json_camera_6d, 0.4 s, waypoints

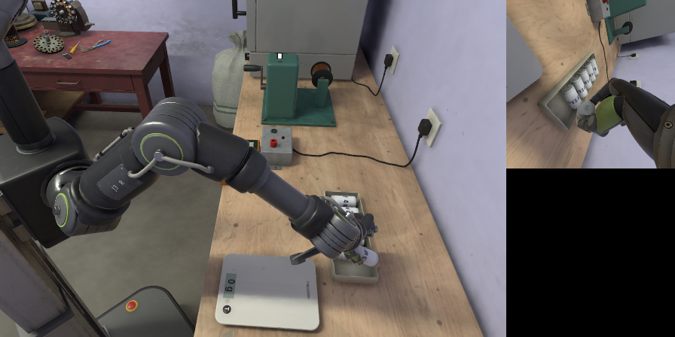R 230 176 732, 51 71 48, 15 -62 77, 20, tips 17 22 113, 19 66 113, 7 50 62, -12 47 57, -26 45 52. Camera 718, 0 -74 -67
{"arm": {"position": [0.230, 0.176, 0.732], "rotation": [-0.846, 0.321, 0.425, 0.149, -0.624, 0.767], "gripper": 0.020, "thumb": [0.017, 0.022, 0.113], "index": [0.019, 0.066, 0.113], "middle": [0.007, 0.050, 0.062], "ring": [-0.012, 0.047, 0.057], "little": [-0.026, 0.045, 0.052]}}

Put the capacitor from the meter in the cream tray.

{"arm": {"position": [0.228, 0.181, 0.737], "rotation": [-0.814, 0.357, 0.459, 0.153, -0.630, 0.761], "gripper": 0.005, "thumb": [0.017, 0.032, 0.111], "index": [0.020, 0.061, 0.112], "middle": [0.007, 0.050, 0.062], "ring": [-0.012, 0.047, 0.056], "little": [-0.025, 0.045, 0.052]}}
